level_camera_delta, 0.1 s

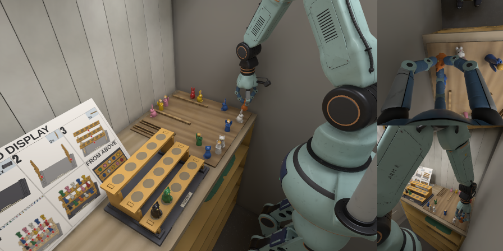R 270 547 872, 13 99 4, -90 14 -42, 16, tips 0 -16 146, 14 8 146, -14 8 146. Base. Camera 643, 0 62 78, 100 0 0

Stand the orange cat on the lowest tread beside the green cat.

R493452489500502500485t500510496i487492493m513492493 B500500500
